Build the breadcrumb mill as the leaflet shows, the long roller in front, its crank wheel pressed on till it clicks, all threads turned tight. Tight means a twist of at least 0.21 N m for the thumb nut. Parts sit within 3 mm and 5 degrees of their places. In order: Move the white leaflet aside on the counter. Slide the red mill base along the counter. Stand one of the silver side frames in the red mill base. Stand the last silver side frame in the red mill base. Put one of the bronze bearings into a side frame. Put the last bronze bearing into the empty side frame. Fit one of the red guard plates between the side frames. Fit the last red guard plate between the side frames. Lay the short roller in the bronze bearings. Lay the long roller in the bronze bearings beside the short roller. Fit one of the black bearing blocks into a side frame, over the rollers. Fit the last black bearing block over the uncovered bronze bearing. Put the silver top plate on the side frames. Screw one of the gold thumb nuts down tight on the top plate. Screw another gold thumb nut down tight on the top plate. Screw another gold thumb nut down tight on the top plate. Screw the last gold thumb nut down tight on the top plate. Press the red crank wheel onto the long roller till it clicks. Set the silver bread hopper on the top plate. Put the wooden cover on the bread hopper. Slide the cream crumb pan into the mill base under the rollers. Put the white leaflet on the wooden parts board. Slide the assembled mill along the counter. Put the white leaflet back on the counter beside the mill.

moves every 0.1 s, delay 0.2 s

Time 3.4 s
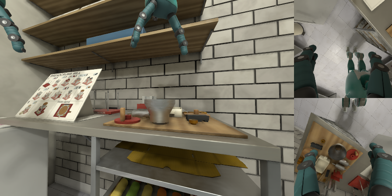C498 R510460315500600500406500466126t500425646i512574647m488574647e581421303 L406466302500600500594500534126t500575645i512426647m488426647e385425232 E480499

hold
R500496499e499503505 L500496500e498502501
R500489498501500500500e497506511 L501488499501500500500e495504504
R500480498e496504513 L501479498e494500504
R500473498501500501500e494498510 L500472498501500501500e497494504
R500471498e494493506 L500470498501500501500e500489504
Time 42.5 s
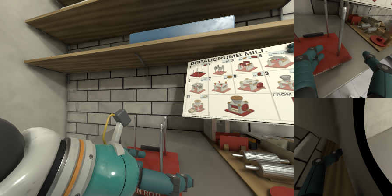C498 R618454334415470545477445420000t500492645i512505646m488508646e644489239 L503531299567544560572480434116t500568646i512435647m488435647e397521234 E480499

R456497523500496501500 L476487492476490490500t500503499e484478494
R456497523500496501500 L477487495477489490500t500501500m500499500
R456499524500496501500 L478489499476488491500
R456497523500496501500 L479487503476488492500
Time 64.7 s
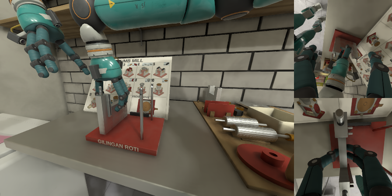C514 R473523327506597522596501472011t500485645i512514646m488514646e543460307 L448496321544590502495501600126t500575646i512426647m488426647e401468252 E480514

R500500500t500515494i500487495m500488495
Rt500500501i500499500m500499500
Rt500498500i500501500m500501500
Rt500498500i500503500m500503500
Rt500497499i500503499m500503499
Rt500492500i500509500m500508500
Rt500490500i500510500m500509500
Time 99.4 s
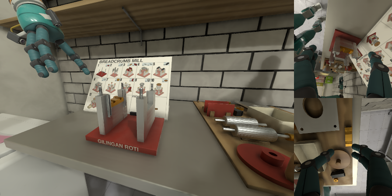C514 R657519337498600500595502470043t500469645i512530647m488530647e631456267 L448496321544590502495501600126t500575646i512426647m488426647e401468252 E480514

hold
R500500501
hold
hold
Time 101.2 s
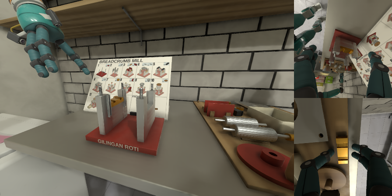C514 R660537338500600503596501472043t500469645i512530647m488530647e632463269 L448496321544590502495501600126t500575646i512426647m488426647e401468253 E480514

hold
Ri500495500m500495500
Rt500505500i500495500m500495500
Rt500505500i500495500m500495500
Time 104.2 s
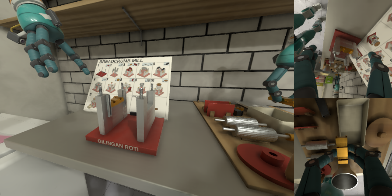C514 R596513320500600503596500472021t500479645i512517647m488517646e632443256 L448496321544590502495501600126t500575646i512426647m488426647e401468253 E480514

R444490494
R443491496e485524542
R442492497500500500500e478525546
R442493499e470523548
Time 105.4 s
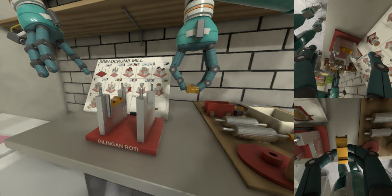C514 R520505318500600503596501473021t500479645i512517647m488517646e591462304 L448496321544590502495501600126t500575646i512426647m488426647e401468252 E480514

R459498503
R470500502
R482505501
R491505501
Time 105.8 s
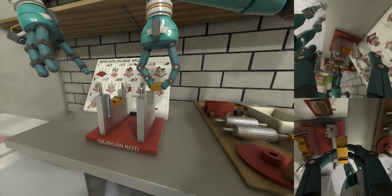C514 R503504319500600502596501473021t500479645i512517647m488517646e574461308 L448495321544590502495500600126t500575646i512426647m488426647e401468252 E480514

hold
hold
hold
hold
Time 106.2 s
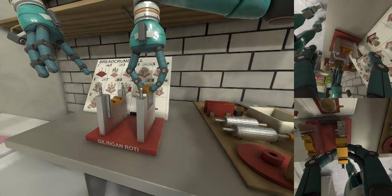C514 R500506319500600502596501473021t500479645i512517647m488517646e572461308 L448496321544590502495501600126t500575646i512426647m488426647e401468252 E480514

hold
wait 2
R499499500500500497500
R498499500500500493500e486487500
R496499501500501489500e479479499
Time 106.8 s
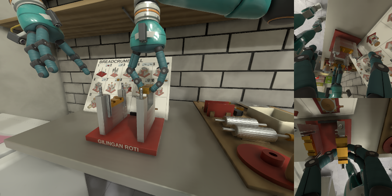C514 R500506319501600502596500473021t500479645i512517647m488517646e571461308 L448496321544590502495501600126t500575646i512426647m488426647e401468252 E480514

R496499502501501487500e473479498
R496499502501501487500e472481497
R497498502500502488500e474482495
R498500501500501491500e480486496
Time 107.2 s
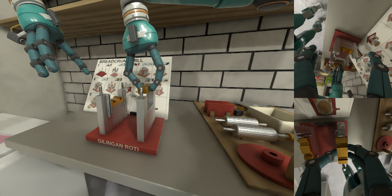C514 R499505320521598502594481471021t500479645i512517647m488517646e561452308 L448495321544590502495501600126t500575646i512426647m488426647e401468253 E480514

R499502500
R500504500500500499500e497495499
R501502500e500492497
R500500499e500493498
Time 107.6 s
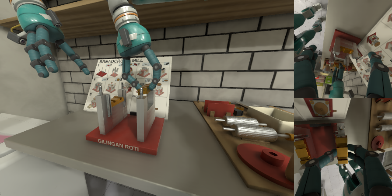C514 R498506320527596502592475471021t500479645i512517647m488517646e556448307 L448495321544590502495501600126t500575646i512426647m488426647e401468253 E480514

R499500497
R500502498499500500500
R500500500497500501500
R500501501495500502500
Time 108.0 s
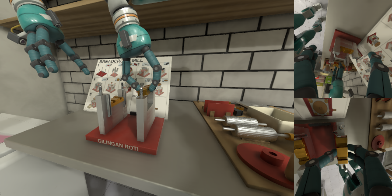C514 R498507319526596502592475471021t500479645i512517647m488517646e556447306 L448495321544590502495501600126t500575646i512426647m488426647e401468253 E480514

R500502501494500502500
R501501501495500501500
R503500501
R504500500501500504500
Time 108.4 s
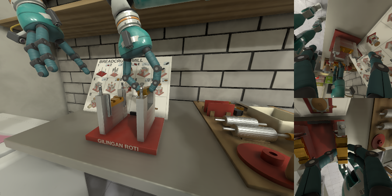C514 R499507320524597494593475473021t500479645i512517647m488517646e557449307 L448495321544590502495501600126t500575646i512426647m488426647e401468253 E480514

R504500499503500511500
R505501499504500515500
R505503499504500517500
R503503499503500513500
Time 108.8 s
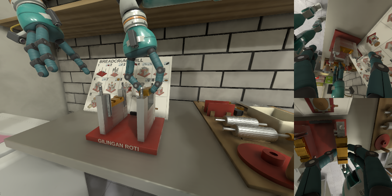C514 R500508320511599498595489472020t500479645i512517647m488517646e566449307 L448495321544590502495501600126t500575646i512426647m488426647e401468253 E480514

R501503500502500506500
R500503500
hold
hold
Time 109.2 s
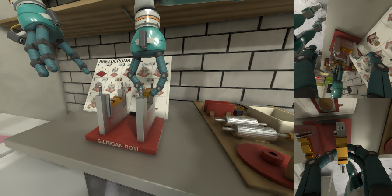C514 R500509320500600501596501472021t500479645i512517647m488517646e573450306 L448495321544590502495501600126t500575646i512426647m488426647e401468253 E480514

hold
R500508500
R500516500
R500517500
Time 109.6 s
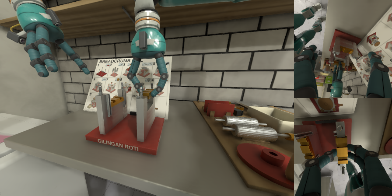C514 R500512320500600501596501472021t500479645i512517647m488517646e573451307 L448495321544590502495501600126t500575646i512426647m488426647e401468253 E480514

R500513500
R500509500
R500506500
hold
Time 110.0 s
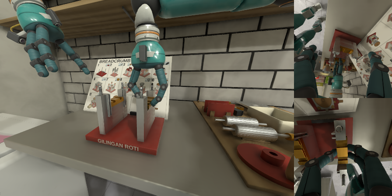C514 R500517320500600501596501472021t500479645i512517647m488517646e573454307 L448495321544590502495501600126t500575646i512426647m488426647e401468253 E480514

hold
Rt500515495i500486495m500487495
hold
R501500500t500511496i500490496m500490496
Rt500504499i500497499m500497499
R500500500t500499500i500501500m500501500
Rt500498500i500502500m500502500
Rt500497500i500503500m500503500
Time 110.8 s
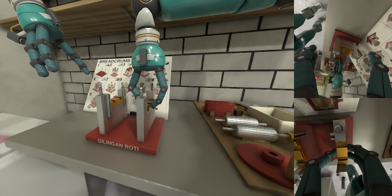C514 R500517320500600501596501472023t500477645i512518647m488518646e573454307 L448495321544590502495501600126t500575646i512426647m488426647e401468253 E480514

Rt500496500i500504500m500504500
Rt500493500i500509500m500508500
Rt500496500
hold
Rm500503500
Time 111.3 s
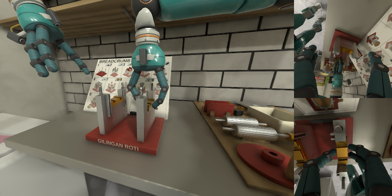C514 R500517320500600501596501472035t500472645i512524647m488524647e573454307 L448495321544590502495501600126t500575646i512426647m488426647e401468253 E480514

hold
hold
R500499500
R500492500
R500484500
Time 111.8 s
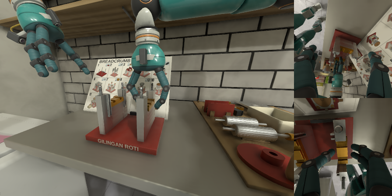C514 R500517320500600501596501472040t500471645i512528647m488528647e573454307 L448495321544590502495501600126t500575646i512426647m488426647e401468253 E480514

R500474500
R500469500
R500468500
R500473500e499485495
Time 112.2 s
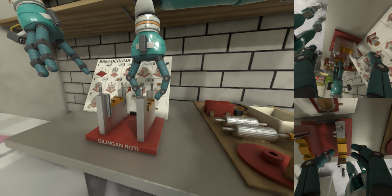C514 R500505320500600501596501472040t500471645i512528647m488528647e573450306 L448495321544590502495501600126t500575646i512426647m488426647e401468253 E480514

R499484500
R500495500
hold
hold
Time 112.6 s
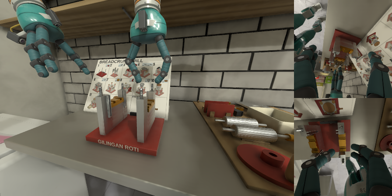C514 R500500320500600501596501472040t500471645i512528647m488528647e573446305 L448496321544590502495501600126t500575646i512426647m488426647e401469253 E480514

B500500499
B500501489
B501502472
B501503455
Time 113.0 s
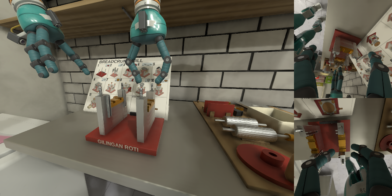C514 R500500320500600501596501472040t500471645i512528647m488528647e573446305 L448496321544590502495501600126t500575646i512426647m488426647e401468252 E480514

B501504448
B501503451
B501502465
B501501484
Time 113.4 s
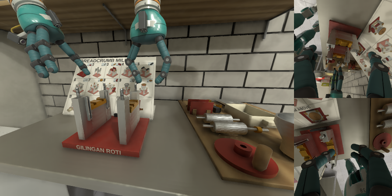C514 R500500320500600501596501472040t500471645i512528647m488528647e573446305 L448496321544590502495501600126t500575646i512426647m488426647e401468253 E480514

hold
hold
hold
hold
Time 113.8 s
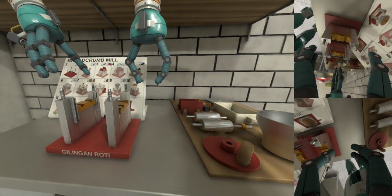C514 R500500320500600501596501472040t500471645i512528647m488528647e573446305 L448496321544590502495501600126t500575646i512426647m488426647e401468252 E480514

hold
hold
hold
R508501505500501500500t500505500i500495500m500495500 L492500496
R517502511500504500500 L482499491500499500500
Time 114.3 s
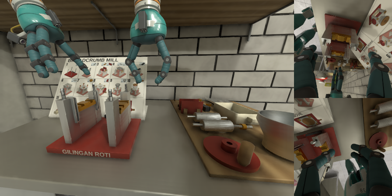C514 R500500320500600501596501472039t500471645i512528647m488528647e573446305 L448496321544590502495501600126t500575646i512426647m488426647e401468252 E480514

R525505517500512500500t500505500i500495500m500495500 L472499486500497500500
R530506521500520500500t500505500i500495500m500495500 L466500483500495501500
R534507524499526500500t500501500i500498500m500499500 L461501480500493501500
R536507524500531501500t500506498i500494498m500495498 L460500479500493500500
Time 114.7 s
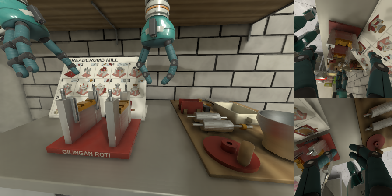C514 R512502328500600501588501452027t500477645i512522647m488521647e581448304 L435496314543590505489500599126t500575646i512426647m488426647e393469246 E480514

R535508523500533500500t500502499i500498499m500498499 L463500481500494500500
R534507523500533500500t500508498i500494499m500494499 L469500485500495501500
R533507523500533500500t500512496i500491497m500491498 L477501489500496501500
R533507524500533500500t500499501i500500501m500501501 L485502492
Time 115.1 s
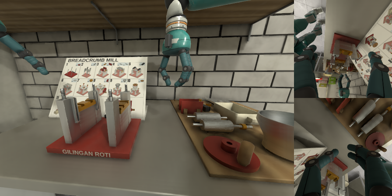C514 R527505338499600500555501417017t500483644i512517646m488517645e591449301 L421496307542590509480499598126t500575646i512426647m488426647e384470234 E480514

R533507523500532500500i500504501e514500494 L492501496499499500500
R534507523500531500500m500505502e513500494
R532506522500527500500i500503501 L500500500500500500500
R528505519501521500500
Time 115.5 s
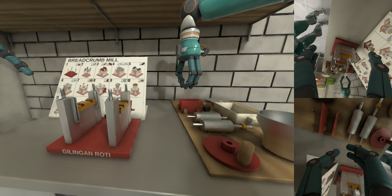C514 R541508348498600500511500401021t500481645i512518646m488519646e597450299 L418496306542590509479500598126t500575646i512426647m488426647e382470231 E480514

R521506514501515500500
R514504510500509500500
R507502505500504500500
hold
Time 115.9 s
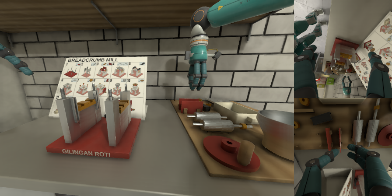C514 R549510354498600500491500400022t500480645i512519647m488519647e600451298 L418496306542590509479500598126t500575646i512426647m488426647e382470231 E480514

R500500500
hold
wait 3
R500508501500500499500
R500517502
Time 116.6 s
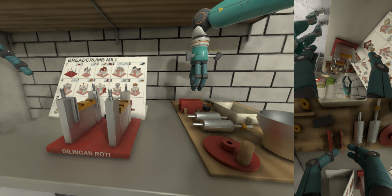C514 R550510354498600500491500400022t500480645i512519647m488519647e600451297 L418496306542590509479500598126t500575646i512426647m488426647e382470231 E480514

R500524503500500499500
R500526502
R500525501
R500521500
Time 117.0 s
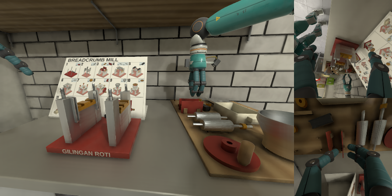C514 R549521355499600500491500400022t500480645i512519647m488519647e599455299 L418496306542590509479500598126t500575646i512426647m488426647e382470231 E480514

R500516500
R500512500
R500507500
hold
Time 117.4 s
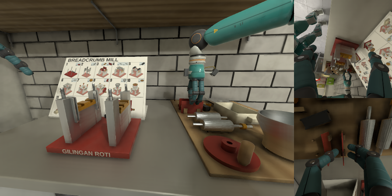C514 R549527355499600500491500400022t500480645i512519647m488519647e599458300 L418496306542590509479500598126t500575646i512426647m488426647e382470231 E480514

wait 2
Rt500504500i500495500m500495500
hold
Ri500495500m500495500
Rt500504501i500495500m500495500
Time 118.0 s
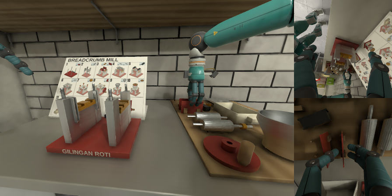C514 R549527355499600501491500400016t500483645i512516647m488516647e599458300 L418496306542590509479500598126t500575646i512426647m488426647e382470231 E480514

Rt500504501i500495500m500495500
Rt500504500i500495500m500495500
Rt500506500i500495500m500495500
Rt500506500i500495500m500495500
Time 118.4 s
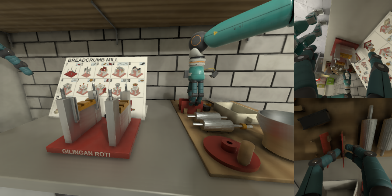C514 R549527355499600501491500400008t500487646i512511647m488511647e599458300 L418496306542590509479500598126t500575646i512426647m488426647e382470231 E480514

Rt500505500i500495500m500495500
Rt500502499i500498499m500498499
Rt500507496i500494497m500494497
Rt500512493i500491495m500491495
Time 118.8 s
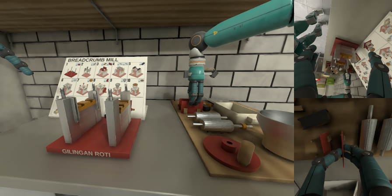C514 R549527355499600501491500400000t500490646i512508647m488508647e599458300 L418496306542590509479500598126t500575646i512426647m488426647e382470231 E480514

R500495500t500513493i500491495m500491495
R500485500i500490496m500490496
R496475498
R490469495
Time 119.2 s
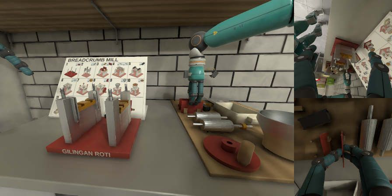C514 R550524355499600501491500400000t500492645i512507646m488507646e599457299 L418496306542590509479500598126t500575646i512426647m488426647e382470231 E480514

R479467489e492483500
R466469481500500499500
R457472476
R454475474
